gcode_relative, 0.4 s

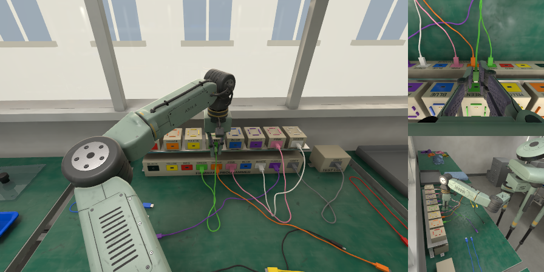R 782 115 161, 7 2 -100, -27 96 0, 12. Base. Camera 243 22 568, 82 21 -54, 25 -97 0

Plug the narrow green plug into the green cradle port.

G91 G1 X5.7 Y2.1 Z0.3 A-0.1 B0.2 C0.2 S0.0
